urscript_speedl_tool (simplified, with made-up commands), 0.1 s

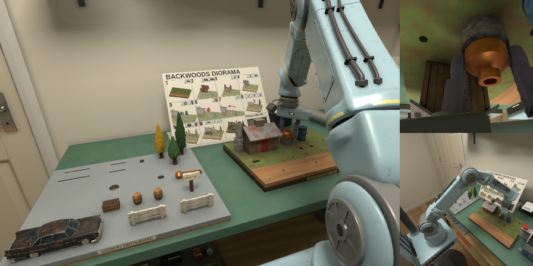R 286 303 709, -13 98 -16, 76 0 -65, 37. Base. Camera 370, -1 39 92, 100 3 0

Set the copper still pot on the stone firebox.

speedl(in_tool([0.000, 0.000, 0.000, 0.00, 0.00, 0.00]), a=5)
rq_move(72)
set_base([0.000, 0.000, 0.00])
